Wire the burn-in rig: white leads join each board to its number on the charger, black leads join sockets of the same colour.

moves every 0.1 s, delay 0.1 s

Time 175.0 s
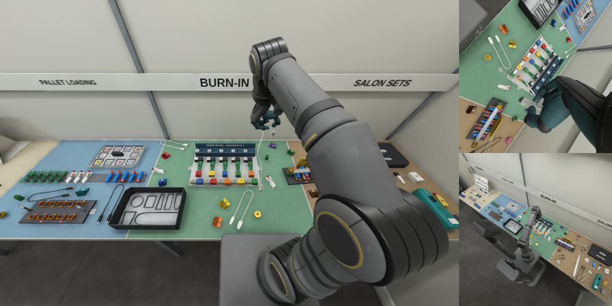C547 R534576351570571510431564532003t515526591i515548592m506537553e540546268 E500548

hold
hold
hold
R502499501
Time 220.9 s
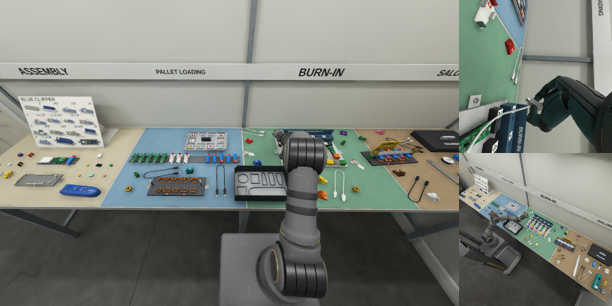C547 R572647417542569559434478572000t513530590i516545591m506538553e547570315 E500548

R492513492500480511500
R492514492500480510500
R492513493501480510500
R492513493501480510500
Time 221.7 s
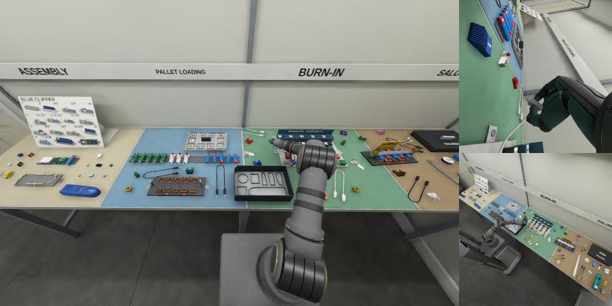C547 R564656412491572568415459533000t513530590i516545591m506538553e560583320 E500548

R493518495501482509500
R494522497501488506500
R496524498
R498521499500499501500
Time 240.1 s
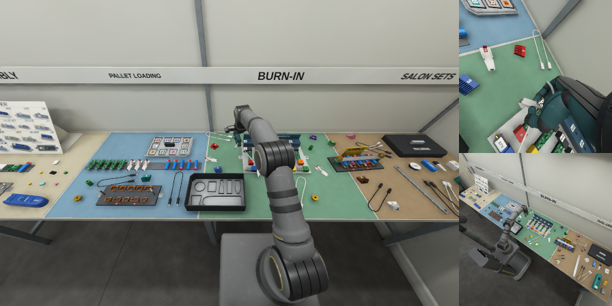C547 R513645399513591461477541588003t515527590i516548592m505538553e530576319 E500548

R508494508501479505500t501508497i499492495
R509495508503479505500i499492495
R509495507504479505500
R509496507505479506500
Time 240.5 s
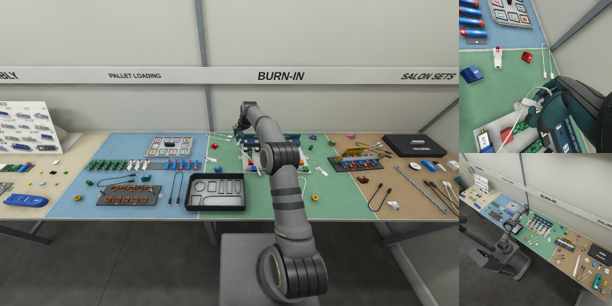C547 R516643402518592466452538579003t514527590i516548593m505538553e535580322 E500548

R509496507506479506500
R509497508507480505500
R509497507508480505500
R509497507509481505500
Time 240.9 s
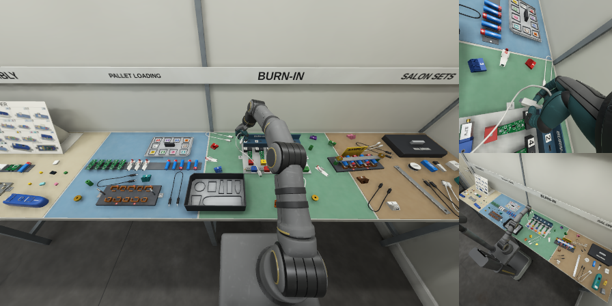C547 R519642405519596478431529566003t514527590i515548593m505538553e540581323 E500548

R510497507510481505500
R509498507511482504500
R509499507513482504500
R509500506514483503500
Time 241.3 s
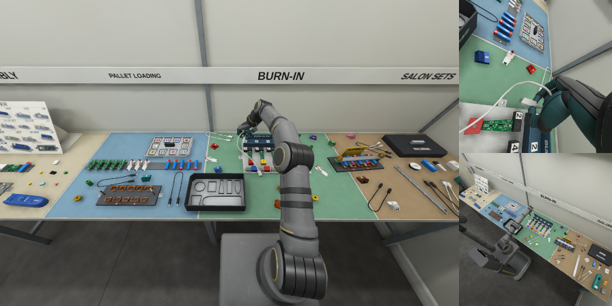C547 R522641408517598494416518551003t514527590i515548593m505538553e545582323 E500548

R509500506514483503500
R509500506514483502500
R509501506515484502500
R509502505516485502500
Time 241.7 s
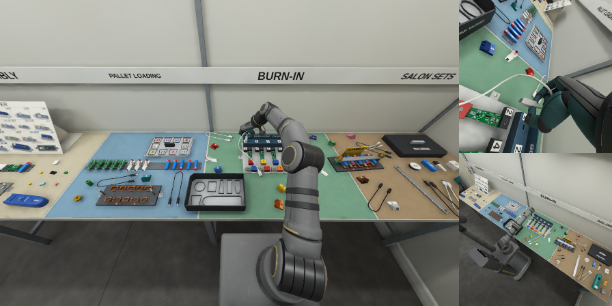C547 R525641411512598514406507534003t514527590i515548593m505538553e551581322 E500548

R508503505517486501500
R508505504517486501500
R507506504518486500500
R507508503518487500500
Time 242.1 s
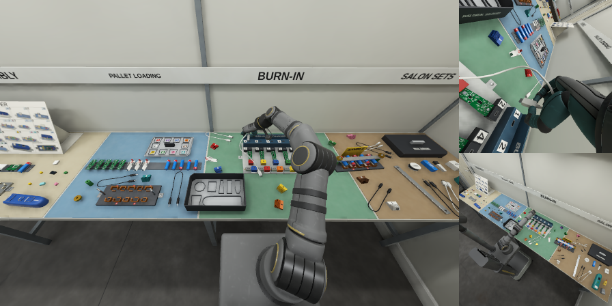C547 R527642414507593535401501517003t514527590i515548593m505538553e558580320 E500548

R507510504518488499500
R508520505514492499500
R508530507509495499500
R507533507
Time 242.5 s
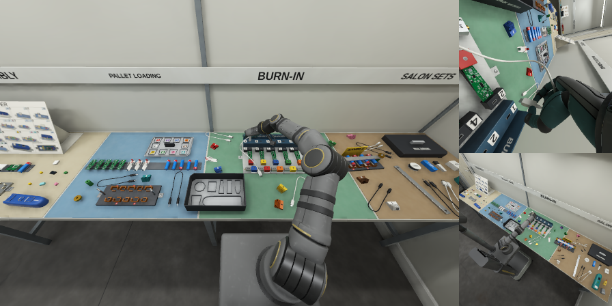C547 R530646416501584555400499502003t514527590i515548593m505538553e565582318 E500548

R505530505
R502522502
R501515500
R500508500
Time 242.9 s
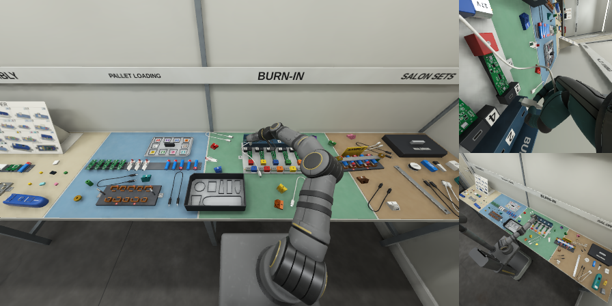C547 R531657418500582557400500500003t514527590i515548593m505538553e567590321 E500548

hold
R500501500
hold
hold
hold
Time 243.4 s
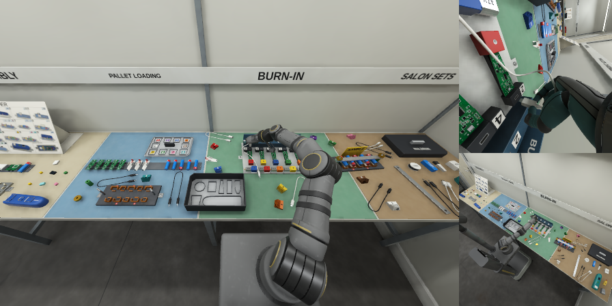C547 R531659418500582557400500500003t514527590i515548593m505538553e567591321 E500548

hold
R500499499
R499499499
hold
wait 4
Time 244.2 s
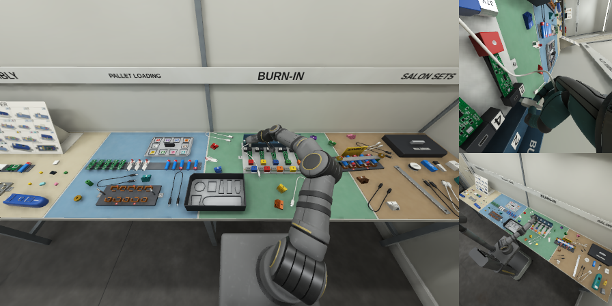C547 R531659418500582557400500500003t514527590i515548593m505538553e567591321 E500548

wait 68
R501500498506500501500
R500501496511501502500
R501501494515502502500
R500500494516502502500
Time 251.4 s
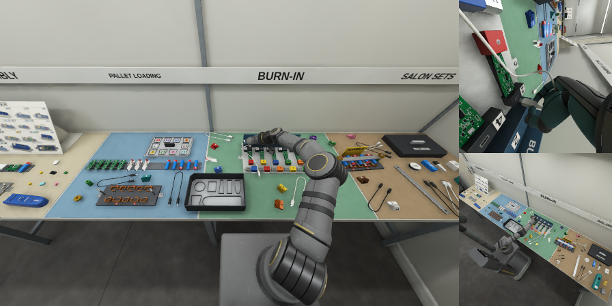C547 R531659417499577564400498501003t514527590i515548593m505538553e570591319 E500548

R500501494517502502500
R500501495516502502500
R500501496511501501500
hold
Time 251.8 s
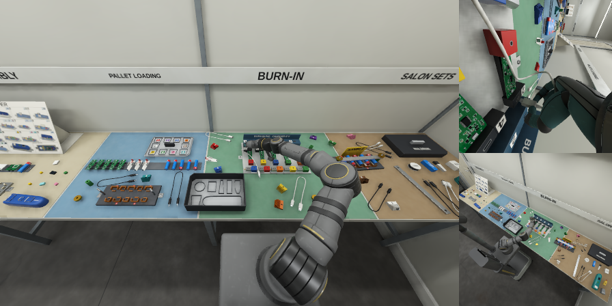C547 R531659416500563578400496503003t514527590i515548593m505538553e581595314 E500548

R500501500
hold
hold
hold
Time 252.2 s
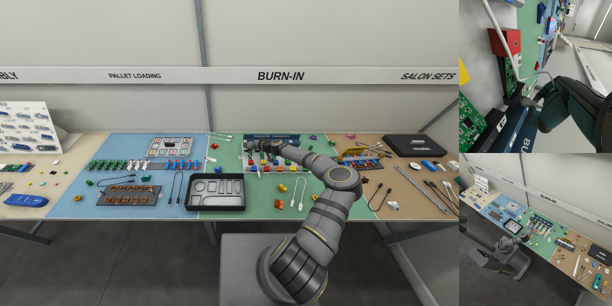C547 R531660415500561579400496503003t514527590i515548593m505538553e583598313 E500548

hold
hold
hold
hold
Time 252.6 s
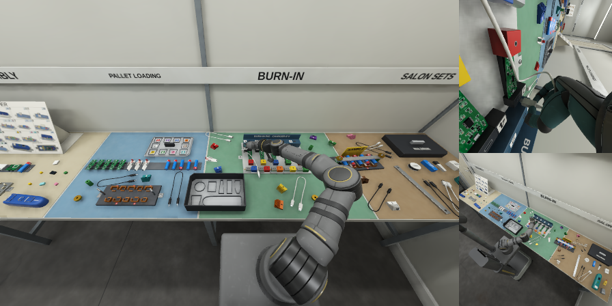C547 R531660415500561579400496503003t514527590i515548593m505538553e583598313 E500548

hold
hold
hold
hold
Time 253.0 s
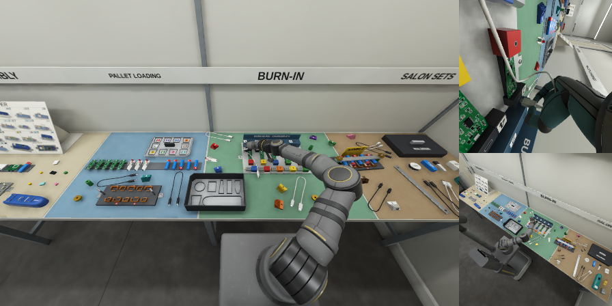C547 R531660415500561579400496503003t514527590i515548593m505538553e583598313 E500548

hold
hold
hold
hold
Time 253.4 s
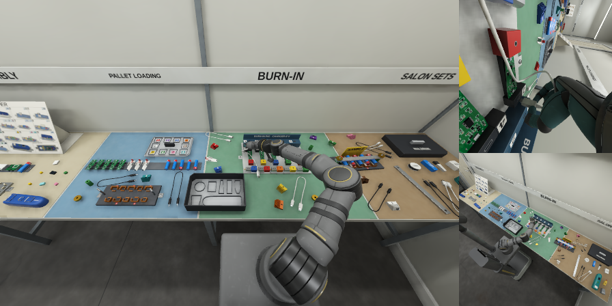C547 R531660415500561579400496503003t514527590i515548593m505538553e583598313 E500548

hold
hold
hold
hold
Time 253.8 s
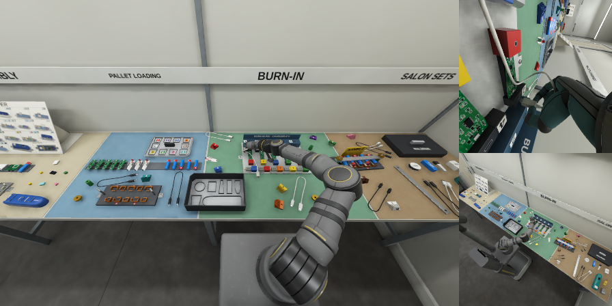C547 R531660415500561579400496503003t514527590i515548593m505538553e583598313 E500548

R500500499499500500500
R500500499498500499500
R500501499
R500502500499499499500
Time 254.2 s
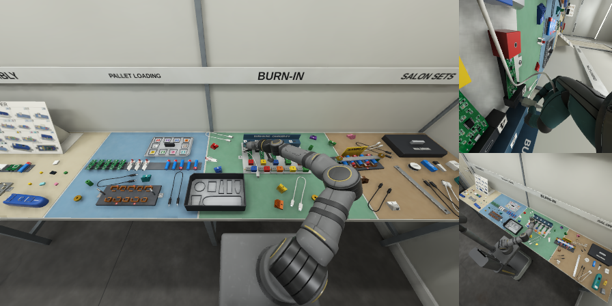C547 R531660415500562578400497503003t514527590i515548593m505538553e583597313 E500548

R500503500
R500503500
R500504500
R500504500t501509496i502490494
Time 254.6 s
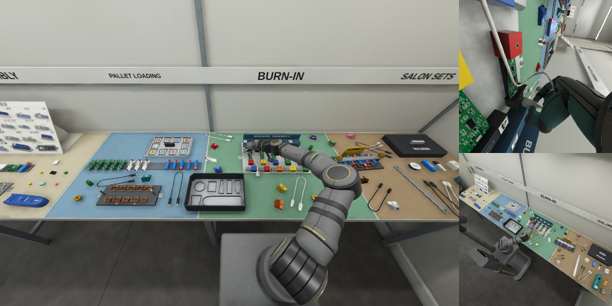C547 R531661415500563578400497502003t514527590i515548593m505538552e582597313 E500548

R500505500t502511495i503489493
R501505500t502512495i503487492
Rt503514494i503486491
Rt503515493i504485490
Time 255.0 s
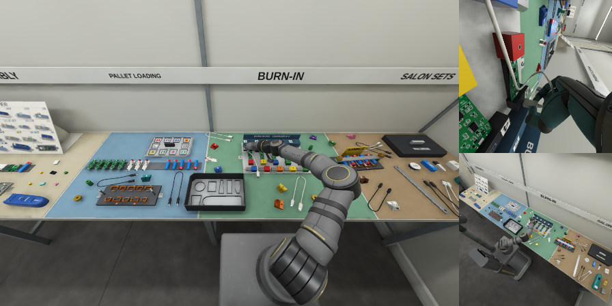C547 R531662415500563578400497502003t513527590i515548593m505538552e582598314 E500548

Rt503516492i503484489
hold
hold
hold
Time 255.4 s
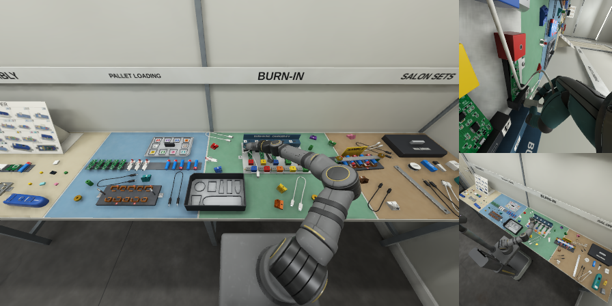C547 R531662415500563578400497502002t513528590i516548593m505538552e582598314 E500548

hold
hold
hold
hold
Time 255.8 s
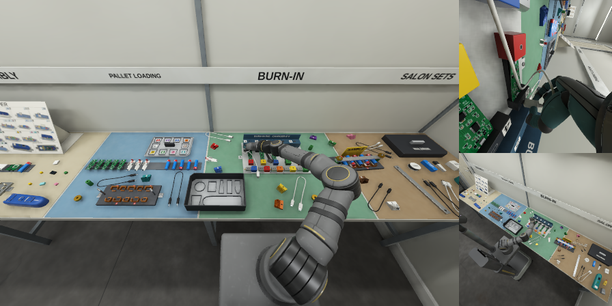C547 R531662415500563578400497502002t513528590i516548593m505538552e582598314 E500548

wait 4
R501503501t504518490i503481486
R502504501t506526482i506475477m500500501
R502506501t506528480i506473474
R502506501i507473474
R502507501t508527479
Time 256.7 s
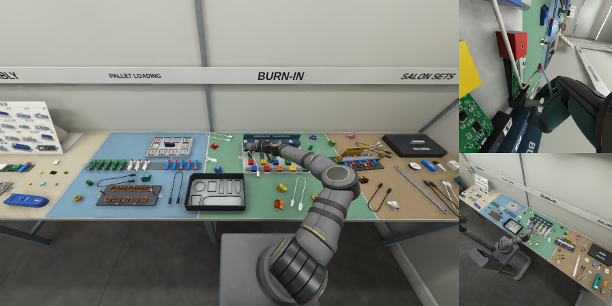C547 R531662415500562578400497502001t511529590i515549593m505538553e582598314 E500548

R503507500t509527479
R503508500
R502509500
R502511500
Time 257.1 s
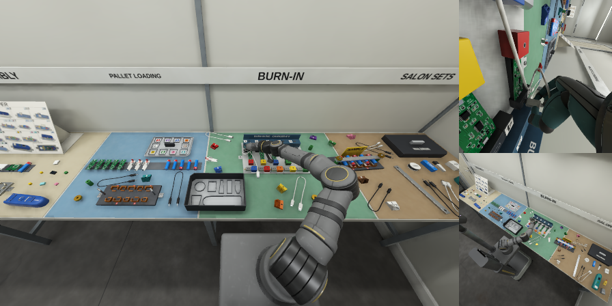C547 R531663416500562578400497502000t510530589i515549592m505538553e582599314 E500548

R502512500
hold
hold
hold
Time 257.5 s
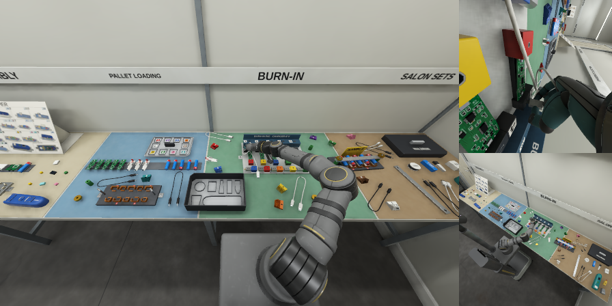C547 R531664416500562578400497502000t510530589i515549592m505538553e582600314 E500548

hold
hold
R503508498
R504509498
hold
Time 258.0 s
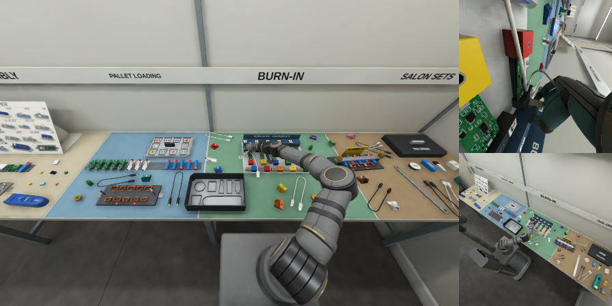C547 R531664416500562578400497502000t510530589i515549592m505538553e582600314 E500548

R504510497
hold
hold
hold
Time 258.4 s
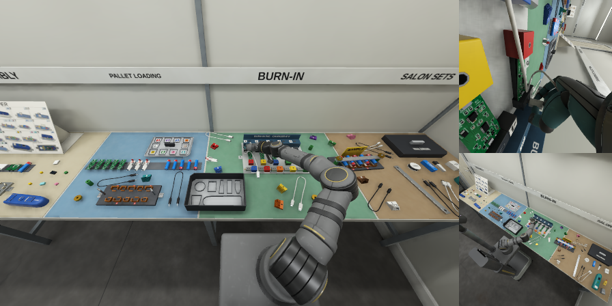C547 R532664416500562578400497502000t510531589i515549593m505538553e583601314 E500548

hold
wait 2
R503510497
R503510496
R503511495
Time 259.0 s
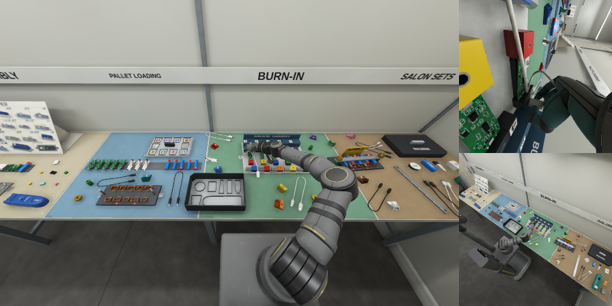C547 R532664416500562578400497502000t510531589i515550593m505538553e583601314 E500548

hold
R503511495
Rt509526479i508471473
hold
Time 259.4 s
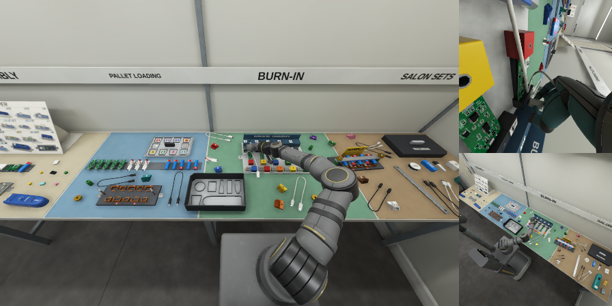C547 R532664416500562579400497503000t510531589i515550593m505538553e583601314 E500548

hold
R502507496t505515491i504481489
R501503497t500499500i500499500
R501500499i500500499
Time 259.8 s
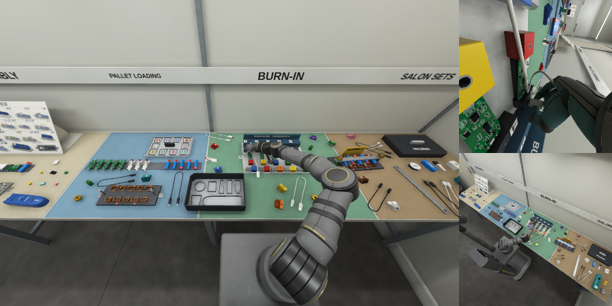C547 R532664416500562578400497503000t509532590i515550594m505538553e583601314 E500548

R501496502t501498500i500501499
R500493503t501498500i500501499
R499490502t501497499i500502499
R498488502t502493500i499505498m500499503
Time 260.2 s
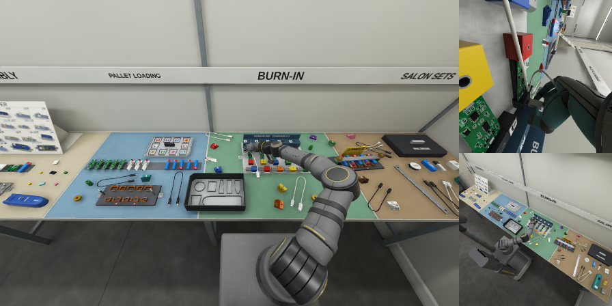C547 R531663415500563578400497502004t509529590i515552594m505538553e583599313 E500548

R498488502t504495500i500504498m500500505
R498489502t504497501i500502499m500500507
R499492501m500500508
Ri500499500m500500507
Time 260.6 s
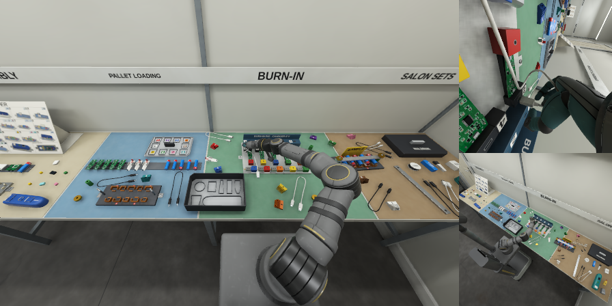C547 R531659416500563578400497502011t513523590i514556592m505537559e582596314 E500548

R500498500m500500505
Rm500500502
Rm500500499
hold
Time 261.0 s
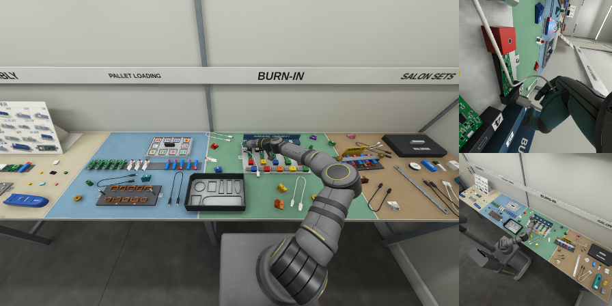C547 R531658416500563578400497502010t514523590i514556592m505537566e581596314 E500548

Rt500502500i500497500m500500497
R501499501t501505500i501495500
R501498502i501495500
R501498502i500495500
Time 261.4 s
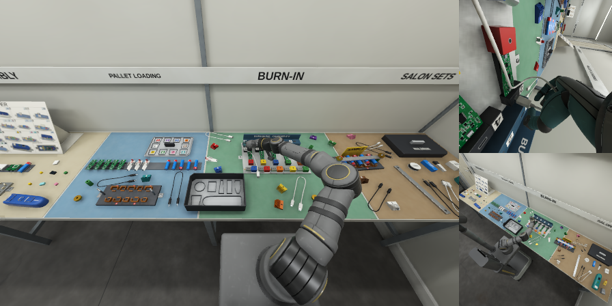C547 R531658416500563578400497502007t514525590i515553592m505537563e581596314 E500548

Ri500495500
Rt500501500i501495500
Rt500502500i501495500
Rt500503500i501495500
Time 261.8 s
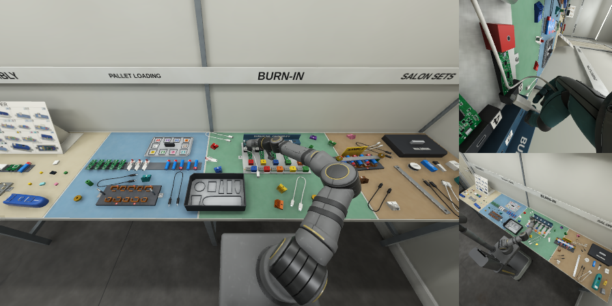C547 R531658417500563578400497502001t515528590i515547592m506537562e581596314 E500548

Rt499504500i500495499
R500500500t499504500i500495499
Rt500504500i501496499
Rt500505500
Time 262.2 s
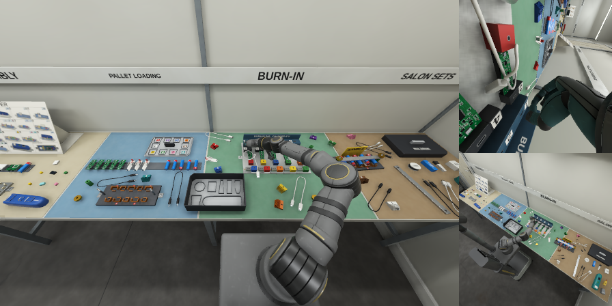C547 R531658417500563578400497502000t514532591i516542592m505537562e581596314 E500548

Rt501503499i500501499
Rt501503498i500499498
Rt501505497i500496497m500500498
Rt501506496i501494496m500500497
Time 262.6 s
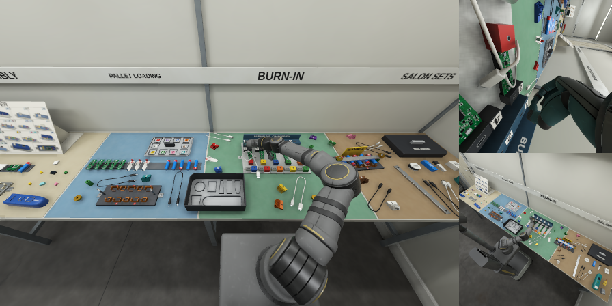C547 R531658417500563578400497502000t514533591i516543592m505537562e581596314 E500548

R500501500t500502499i500498499
R500503500i500498499m500500497
R501504500t500501499
R501504499i501498499m500500498
R501504498
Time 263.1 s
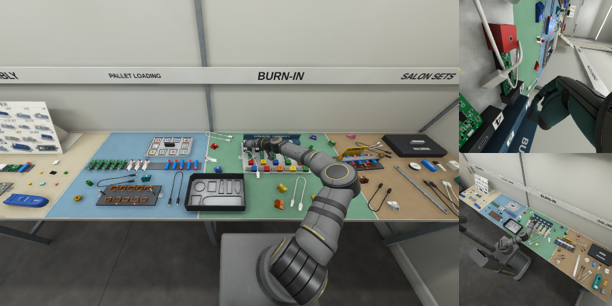C547 R531659417500563578400497502000t514533591i516542591m506537558e581596314 E500548

R500504498
R500504498i500499499
R500504498
R500504499
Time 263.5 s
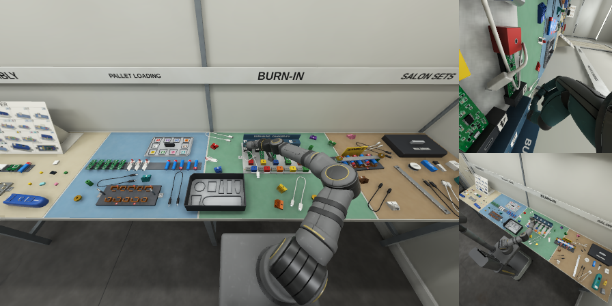C547 R531660416500563578400497502000t514533590i517542591m506537557e582597314 E500548

R500504500
R500504500
R500504500
hold
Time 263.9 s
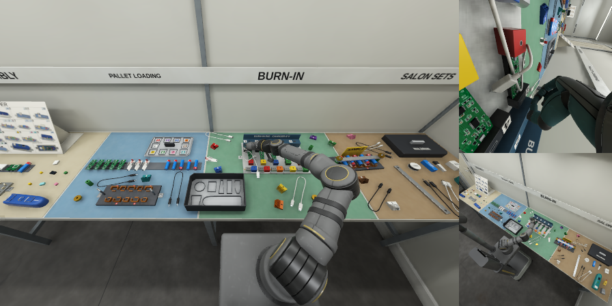C547 R531662416500563578400497502000t514533590i517542591m506537557e582598314 E500548

hold
Ri500498499
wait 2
Rt501501499i500499499
Rt500497500i499504500m500500502
Rt500491500i499512500m500499503
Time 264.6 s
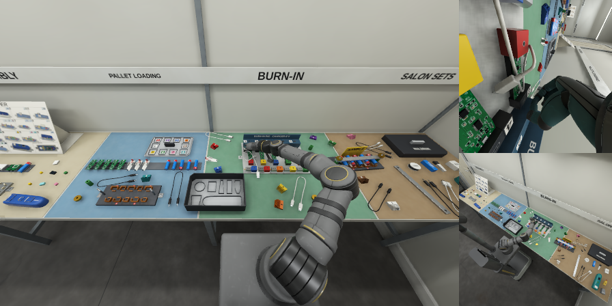C547 R531663416500563578400497502000t514533590i516543591m506537557e582599314 E500548

Rt500488500i498515500m500500504
Rm500499503
Rm500500502
hold
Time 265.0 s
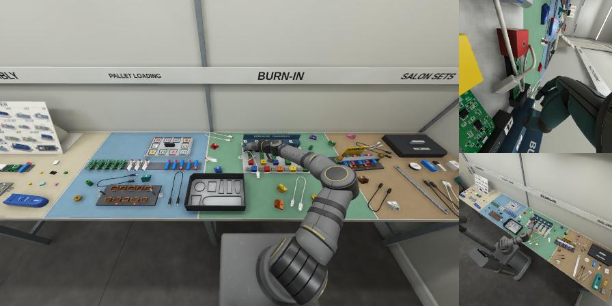C547 R531663416500563578400497502012t514522590i514557591m506536562e582599314 E500548

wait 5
R500498499
R501492495
R501483491499500500500
R500473487496500500500
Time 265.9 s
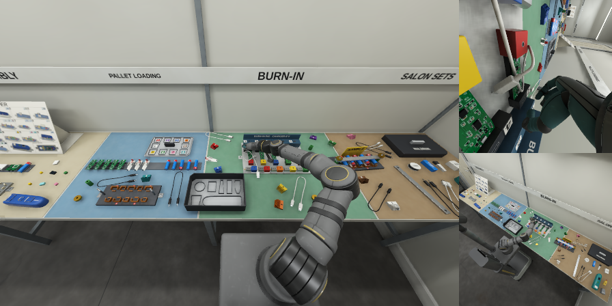C547 R531662415500563578400497502014t514521590i514558591m506536562e582598313 E500548

R500465485492500500500
R500457484489500500500
R500453485487500500500
R500453486487500501500
